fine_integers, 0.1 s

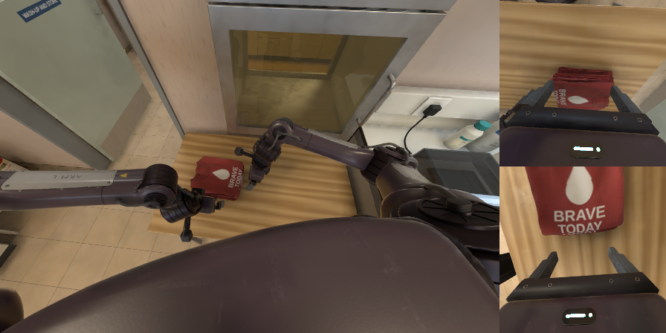R 436 -108 111, 11 24 -97, 91 -42 0, 99. L 358 82 156, 34 -15 -93, 40 92 0, 110. Base. Camera 121 -18 741, 50 -13 -86, -26 -97 0
43588,-10785,11084,-25115,-16058,-3310,9874,35818,8238,15618,5669,27042,-1078,10991,0,0,0

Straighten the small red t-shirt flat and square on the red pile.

43550,-10902,12996,-24861,-16046,-3551,10273,35811,8229,15622,5663,27036,-1093,11000,-6,-7,0
